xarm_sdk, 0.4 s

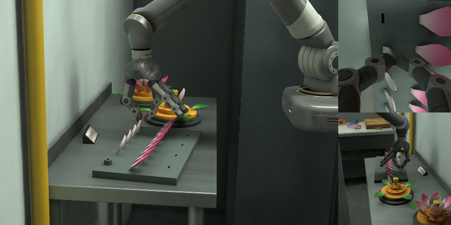R 612 38 81, -5 1 -100, -98 20 5, 1, tips 0 -14 176, 30 125 157, 0 11 179, -30 124 157. Base. Camera 497 1747 527, 2 -97 -25, -100 -3 2
arm.set_servo_cartesian([612.0, 37.7, 81.2, 177.3, 0.2, -101.7])
arm.set_gripper_position(8)
arm.move_thumb(0.0, -14.1, 176.4)
arm.move_index(30.3, 124.6, 157.0)
arm.move_middle(0.0, 10.6, 179.1)
arm.move_ring(-30.3, 124.3, 157.1)
base.move(0.0, 0.0, 0.0)

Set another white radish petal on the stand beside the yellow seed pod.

arm.set_servo_cartesian([611.7, 37.0, 95.2, 177.3, 0.2, -101.7])
arm.set_gripper_position(0)
arm.move_thumb(0.0, -9.4, 174.2)
arm.move_index(30.3, 114.7, 165.5)
arm.move_middle(0.0, 3.1, 175.6)
arm.move_ring(-30.3, 117.3, 163.1)
